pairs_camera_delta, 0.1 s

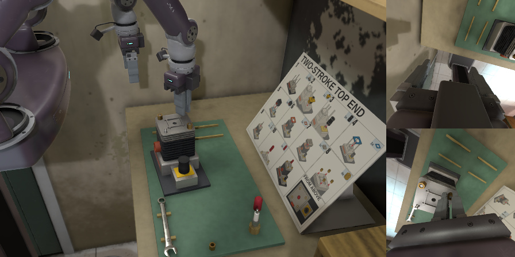R -28 -56 941, 0 82 58, 62 -45 64, 12. L -191 -177 1035, 0 81 58, 30 56 -78, 94. Base. Camera 677, 0 -81 -58

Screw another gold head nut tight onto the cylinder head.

R: position x=-1 y=+0 z=+0 rotation rx=-0.1 ry=+23.6 rz=+16.8 grip=-5 | L: position x=+0 y=+0 z=+0 rotation rx=+0.1 ry=+0.0 rz=+0.0 | base forward=+0 left=+0 turn_left=+0.0
